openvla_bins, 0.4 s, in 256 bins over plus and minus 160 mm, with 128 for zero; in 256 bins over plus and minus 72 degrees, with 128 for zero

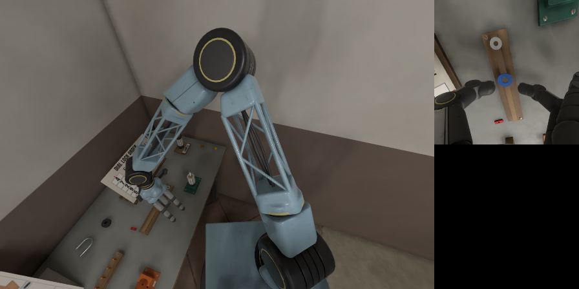R -283 272 793, 0 65 76, 83 42 -36, 41, tips 0 -33 158, 30 125 157, 0 31 160, -30 124 157. Base. Camera 820, 0 -65 -76

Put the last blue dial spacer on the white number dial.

128 129 128 128 128 128 69 128 128 128 128 128 128 128 128 128 128 128 128 128 128 128
